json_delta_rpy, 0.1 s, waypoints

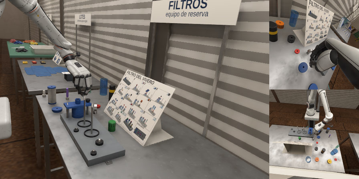R 557 184 120, 0 1 -100, 48 -88 -1, 16, tips 22 48 176, 34 87 178, 9 84 178, -14 60 79, -31 60 73. Base. Camera 196 -915 507, 53 79 -29, 84 -53 9

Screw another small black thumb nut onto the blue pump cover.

{"arm": {"position": {"x": -19.9, "y": -21.1, "z": 8.8}, "rotation": {"roll": -0.4, "pitch": 0.6, "yaw": -3.6}, "grip": 0.01, "thumb": {"thumb_x": 0.5, "thumb_y": 11.4, "thumb_z": -3.3}, "index": {"index_x": -1.2, "index_y": -6.5, "index_z": -1.9}, "middle": {"middle_x": -0.3, "middle_y": -5.5, "middle_z": -2.1}, "ring": {"ring_x": -0.3, "ring_y": 0.4, "ring_z": -0.5}, "little": {"little_x": 0.8, "little_y": -0.6, "little_z": 0.3}}, "base": {"forward": -0.1, "left": 0.2, "turn_left": 0.0}}
